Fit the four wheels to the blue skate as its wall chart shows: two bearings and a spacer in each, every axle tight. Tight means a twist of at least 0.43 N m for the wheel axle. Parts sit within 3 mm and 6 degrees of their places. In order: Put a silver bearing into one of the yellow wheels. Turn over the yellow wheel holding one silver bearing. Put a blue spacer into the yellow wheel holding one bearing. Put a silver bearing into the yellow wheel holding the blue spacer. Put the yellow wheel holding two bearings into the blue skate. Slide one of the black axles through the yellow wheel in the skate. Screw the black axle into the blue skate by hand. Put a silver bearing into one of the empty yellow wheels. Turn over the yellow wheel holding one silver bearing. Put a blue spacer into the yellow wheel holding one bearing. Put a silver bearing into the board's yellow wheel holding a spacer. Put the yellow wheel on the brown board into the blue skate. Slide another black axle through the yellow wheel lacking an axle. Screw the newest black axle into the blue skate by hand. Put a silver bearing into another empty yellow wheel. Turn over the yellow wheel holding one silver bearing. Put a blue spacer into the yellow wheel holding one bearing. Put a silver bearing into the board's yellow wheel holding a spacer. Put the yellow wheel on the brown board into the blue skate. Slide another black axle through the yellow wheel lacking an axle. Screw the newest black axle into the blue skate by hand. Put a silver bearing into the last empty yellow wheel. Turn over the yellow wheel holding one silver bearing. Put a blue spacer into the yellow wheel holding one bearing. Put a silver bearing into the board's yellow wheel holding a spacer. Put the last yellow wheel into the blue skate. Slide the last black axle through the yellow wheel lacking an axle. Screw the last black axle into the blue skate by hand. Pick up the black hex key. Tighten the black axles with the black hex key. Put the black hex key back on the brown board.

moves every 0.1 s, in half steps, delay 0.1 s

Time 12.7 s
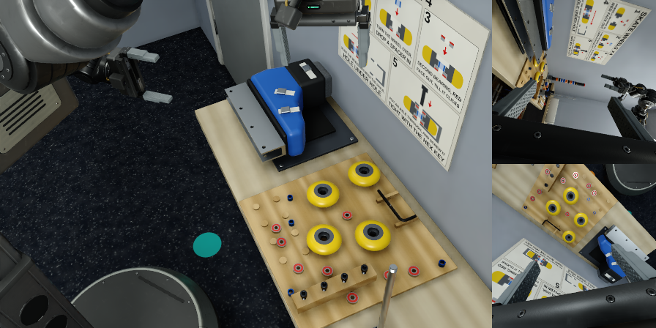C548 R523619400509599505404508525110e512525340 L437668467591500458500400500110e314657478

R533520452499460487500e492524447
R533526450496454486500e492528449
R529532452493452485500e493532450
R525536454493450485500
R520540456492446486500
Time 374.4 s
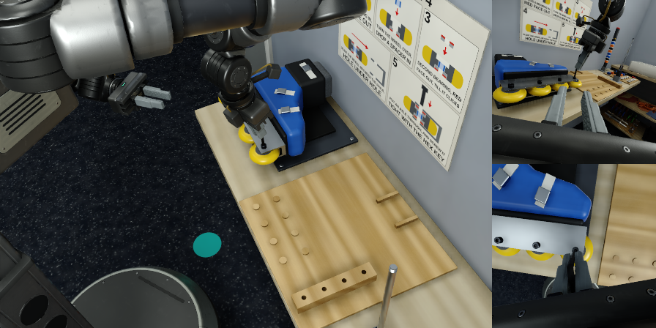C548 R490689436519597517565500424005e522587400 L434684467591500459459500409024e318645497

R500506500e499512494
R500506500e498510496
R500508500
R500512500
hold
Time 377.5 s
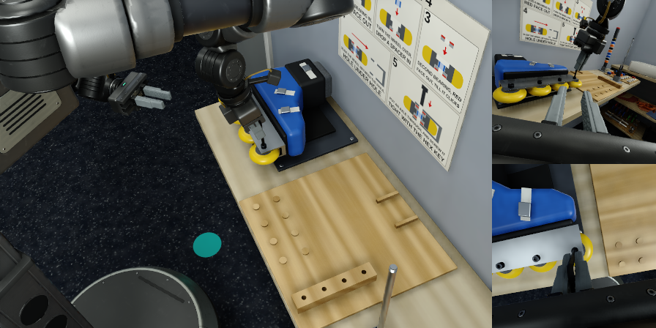C548 R490690437524596510536500407005e519589407 L434684467591500459459500409024e318645497

hold
hold
hold
R497494508498494501500
R493490523498482501500
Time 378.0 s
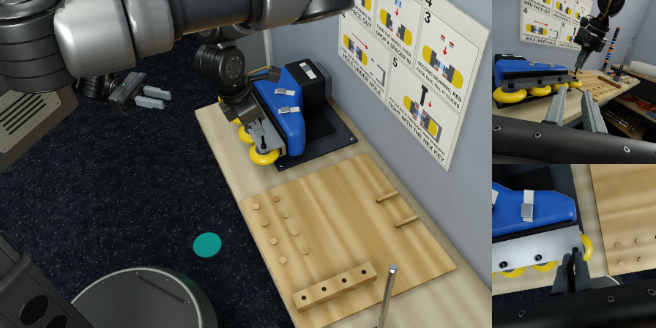C548 R490688437524597509537500407005e519588407 L434684467591500459459500409024e318645497

R486492548500462500500
R479496566501446502500
R482498558501450502500
R489498540502464499500e499494507
R495498518502482499500e498494505
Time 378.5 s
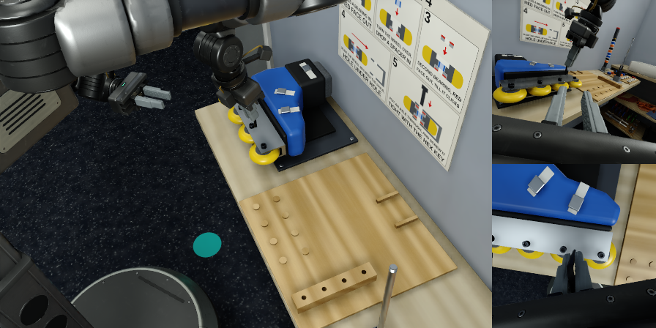C548 R486687450519597517568500427005e518587410 L434684467591500459459500409024e318645497

R498500505
hold
hold
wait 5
R495500504
R490500511
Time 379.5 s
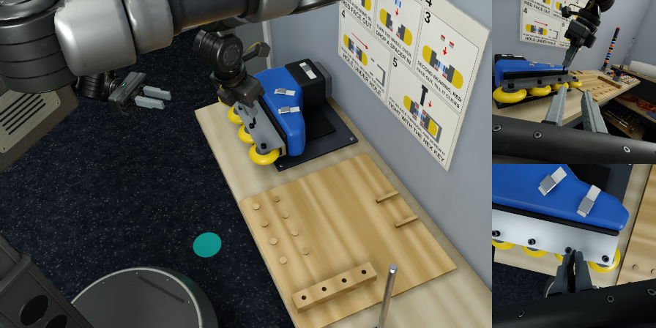C548 R486687451518597518572500431005e518587411 L434684467591500459459500409024e318644497

R488504512
R491508510
R496510506
R498508501
R500506500
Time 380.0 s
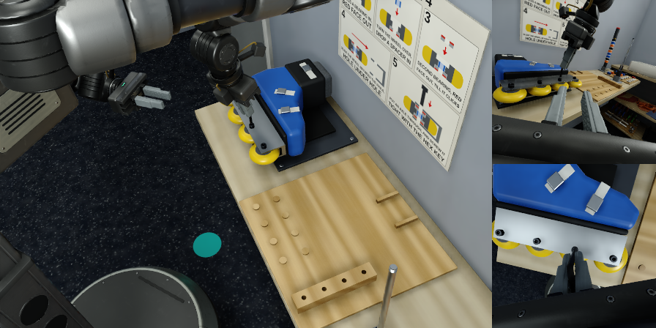C548 R483688454518597518572500430005e516588414 L434684467591500459459500409024e318644497

hold
R500502500
R500502500
R499506498
R499508498
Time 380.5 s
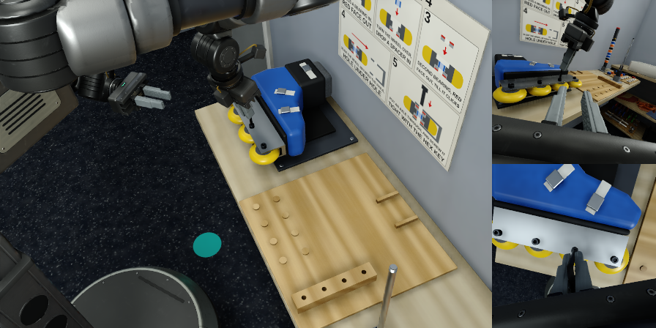C548 R484690454518597518572500431005e515589414 L434684467591500459459500409024e318644497

R499508498
R500506500
hold
hold
hold
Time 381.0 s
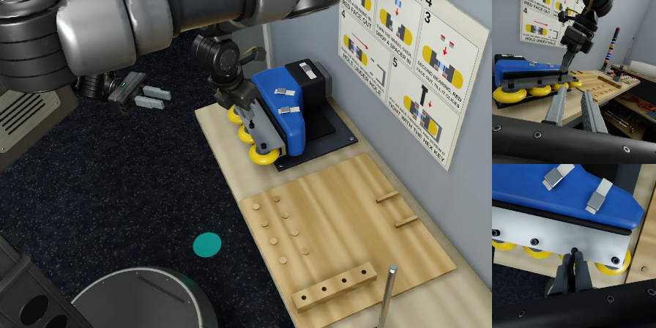C548 R484691454518597519572500430005e515590414 L434684467591500459459500409024e318644497

R499502498500506500500
R498502501500514500500
R498502501498526501500
R498502501499534503500
R498502501501538502500
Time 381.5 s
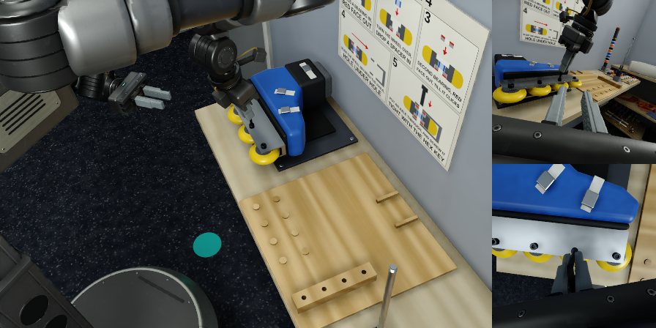C548 R483691454521597516561500421005e514591416 L434684467591500459459500409024e318644497

R498502501500542500500
R498502501500542500500e483502525
R498502501500538500500
R500502500500530500500
R500502500500520500500
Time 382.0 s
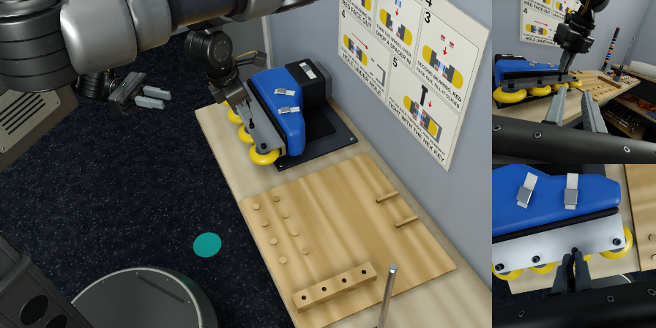C548 R483691454524597509533501406006e510592421 L434684467591500459459500409024e318644497

R500502500497514499500
hold
R500502500497506499500
hold
R500502500497504499500
R499502498497496499500
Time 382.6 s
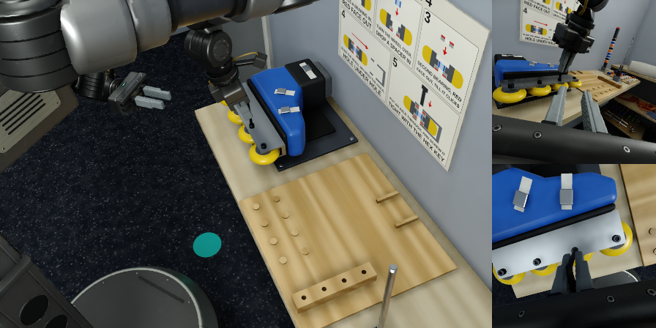C548 R483691454524597508528501404006e510592421 L434684467591500459459500409024e318644497

R499502498497488499500
R501502497497480499500
R501502497500474500500
R502500499500480500500
R500498500500490500500
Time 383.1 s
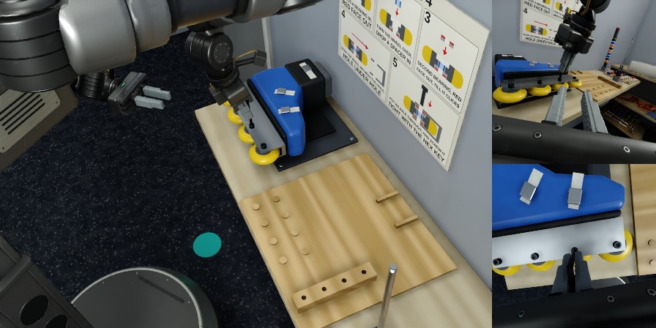C548 R483691454523597511543500410005e511592420 L434684467591500459459500409024e318644497

R500492500
R500486500
R500486500
R500490500
hold
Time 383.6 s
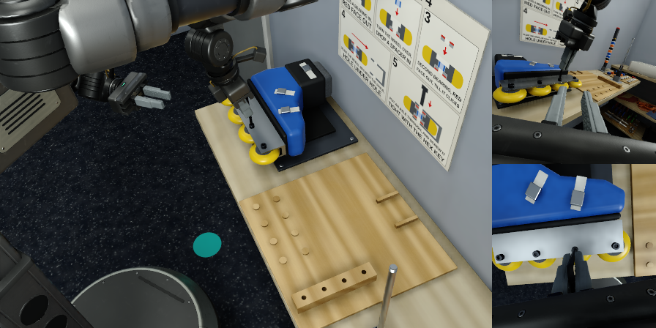C548 R483689454523597512546500411005e512590419 L434684467591500459459500409024e318644497

R500498500
hold
hold
R498494510500492500500
R493490523500482500500
R486492548500464500500e490488517
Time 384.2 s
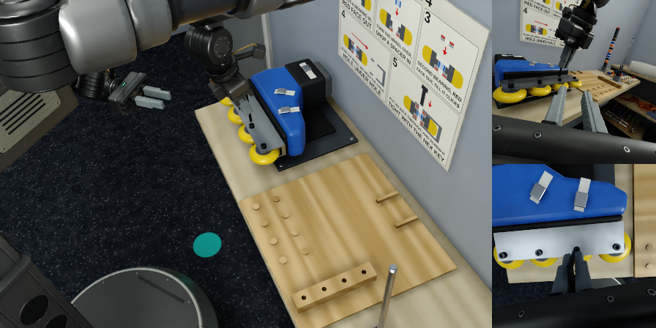C548 R483687456523597513549500413005e512589420 L434684467591500459459500409024e318644497

R482496567500448500500e489488520
R485498559500454500500e489494516
R489498540500468500500e495496509
R495498518501482502500e499494503
R498500505e500498500
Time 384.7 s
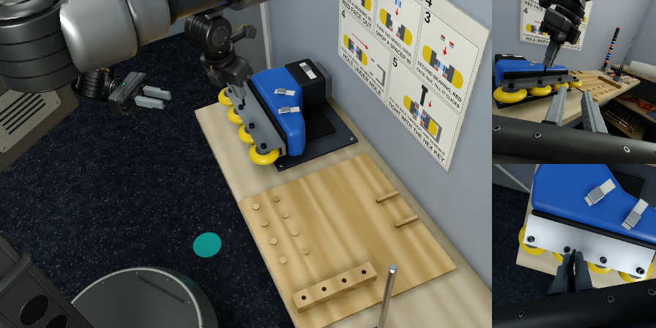C548 R479687469517597519577500436005e509587424 L434684467591500459459500409024e318645497

R500500500
hold
hold
hold
hold
hold
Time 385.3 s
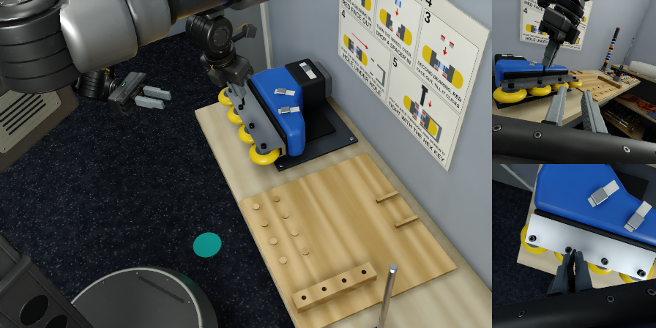C548 R479687469516597520578500437005e509587424 L434684467591500459459500409024e318645497

hold
R494500505
R489500509
R490504511
R491508509
R494510505
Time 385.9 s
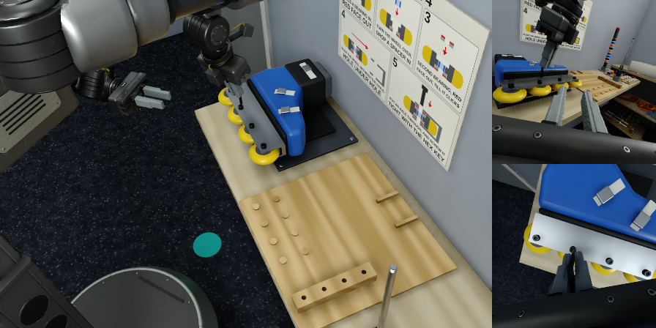C548 R477687471516597520577500437005e508587426 L434684467591500459459500409024e318645497

R496510502
R500506500
R500504500
hold
R500502500
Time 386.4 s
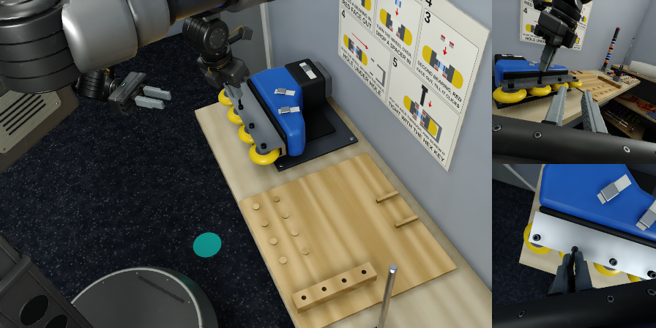C548 R477690471516597520578500437005e507589426 L434684467591500459459500409024e318645497

R500504500
R500508500
R499508498
R499506498
R499504498500500500500
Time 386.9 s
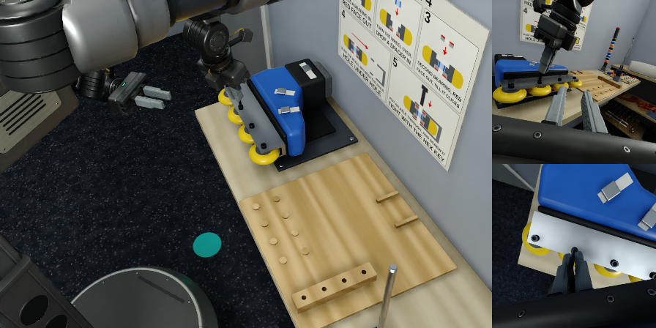C548 R477691471516597520577500437005e507590426 L434684467591500459459500409024e318645497

hold
hold
hold
R500502500500506500500
R500502500500516500500
R498502501498526501500
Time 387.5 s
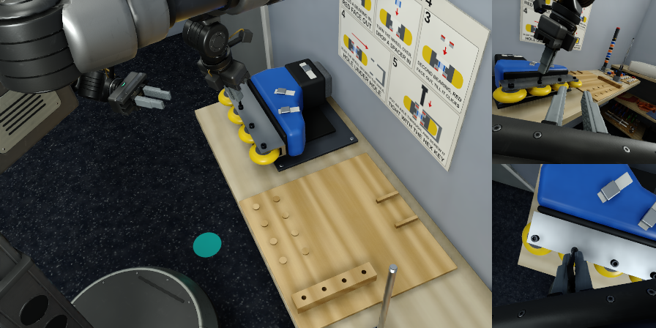C548 R477691471517597520576500435005e506590426 L434684467591500459459500409024e318645497

R498502501498534501500
R498502501500538500500
R498502501500540500500
R498502501500540500500
R500502500500538500500
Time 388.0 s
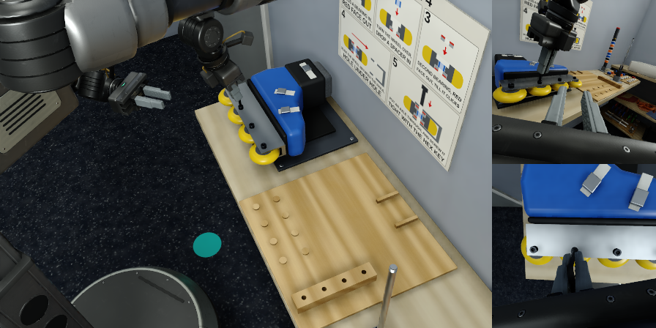C548 R477691472521597514554500416005e503592430 L434684467591500459459500409024e318645497

R500502500500532500500
R500502500499522498500
R500502500499514498500
hold
hold
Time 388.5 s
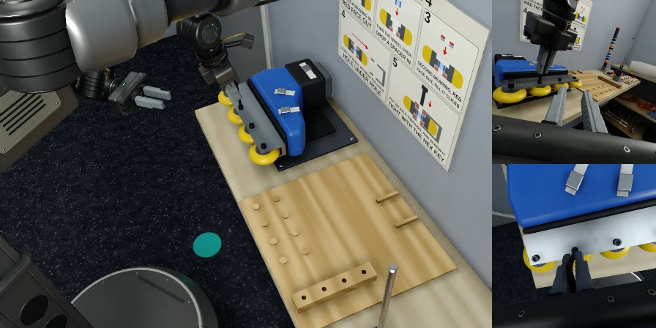C548 R476691472523597510536501407006e501594432 L434684467591500459459500409024e318645497

R499502498497496497500
R501502497498486496500
R501502497499478498500
R501502497499476498500e507488497
R499500498500480500500
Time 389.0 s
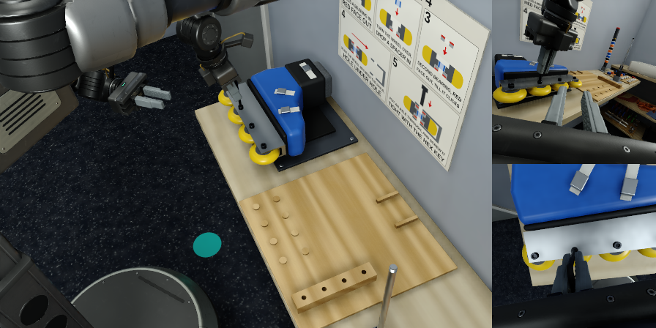C548 R476691472523597512545500411006e502593431 L434684467591500459459500409024e318645497

R500498500498490501500
R500492500
R500486500
R500486500
R500490500
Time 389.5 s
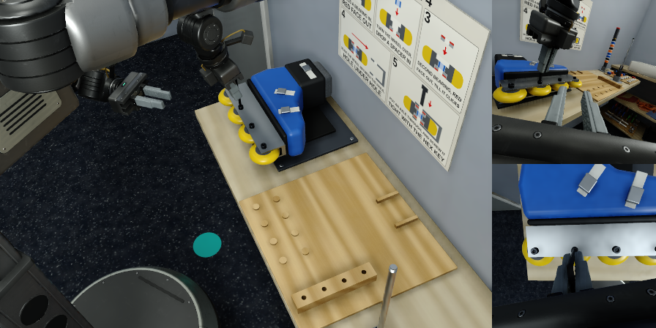C548 R477690472522597513553500415005e503591431 L434684467591500459459500409024e318645497

R500494500
hold
hold
R498496505500506500500
R492490512500516500500
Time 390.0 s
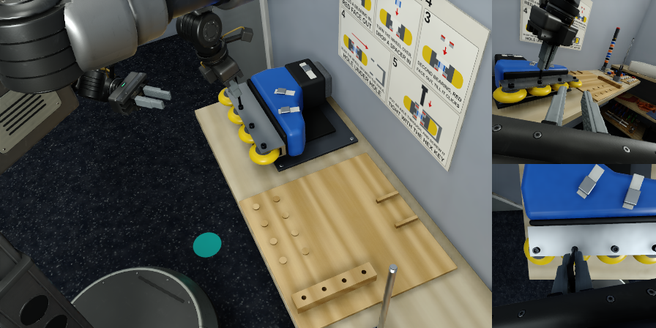C548 R477688472522597513553500415005e503590431 L434684467591500459459500409024e318645497

R483492530500538500500e460490542
R475496546500558500500e435486562
R472498556499570498500e421482568
R473498553499570498500e419498560
R479498540500554500500e436500544
